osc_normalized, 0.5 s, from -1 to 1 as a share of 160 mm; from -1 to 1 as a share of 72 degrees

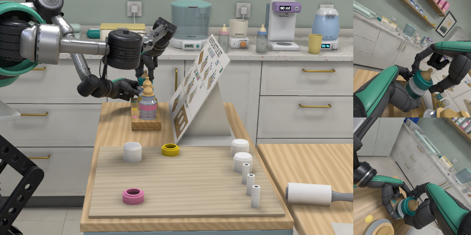R 563 -44 114, 0 0 -100, 10 100 0, 45, tips 15 17 124, 24 77 125, 6 77 125, -10 40 60, -21 40 54. L 558 -41 65, 80 -48 -36, -51 -86 -1, 49, tips 16 -15 124, 24 -80 125, 6 -79 125, -10 -43 56, -22 -42 51. Base. Camera -542 -1703 642, 57 76 -32, 80 -59 2

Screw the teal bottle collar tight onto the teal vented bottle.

[-0.003, 0.000, -0.003, -0.001, 0.002, -0.673, 0.38, 0.000, 0.000, 0.000, 0.002, 0.005, 0.006, 0.000, 0.000, 0.000, 0.001, 0.006, -0.016, -0.006, 0.004, -0.017, 0.000, 0.000, 0.000, 0.000, 0.000, 0.000, 0.29, 0.000, 0.000, 0.000, 0.000, 0.000, 0.000, 0.000, 0.000, 0.000, 0.000, 0.000, 0.000, 0.000, 0.000, 0.000, 0.000, 0.000, 0.000]
